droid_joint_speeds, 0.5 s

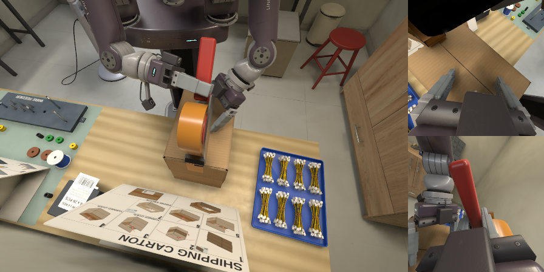R joints -14 32 12 106 -60 -66 -19, 522 110 362, 39 91 -12, 68 -20 71, 27. L joints 9 26 21 102 -112 -42 46, 487 114 211, 24 -59 -77, -93 -37 0, 94. Torso joints 734. Base. Camera 818 96 680, -48 1 -88, 4 100 -1

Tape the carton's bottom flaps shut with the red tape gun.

[0.00, -0.01, 0.02, 0.02, 0.02, -0.03, -0.06, 0.82, 0.02, -0.01, -0.02, 0.01, -0.06, -0.04, 0.02, 0.00, 0.000, 0.000, 0.000, 0.000]
